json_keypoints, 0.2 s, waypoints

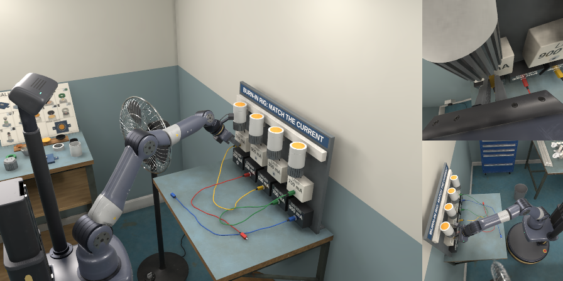R 767 215 1043, 71 -1 -70, -1 -100 1, 12. Base. Camera -15 -1159 1901, 38 80 -47, 90 -43 -1
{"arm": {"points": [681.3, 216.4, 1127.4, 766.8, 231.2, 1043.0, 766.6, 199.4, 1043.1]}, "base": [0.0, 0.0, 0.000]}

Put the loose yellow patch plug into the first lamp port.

{"arm": {"points": [678.7, 216.3, 1127.0, 765.0, 225.4, 1043.6, 764.9, 205.4, 1043.7]}, "base": [0.3, 0.0, 0.000]}
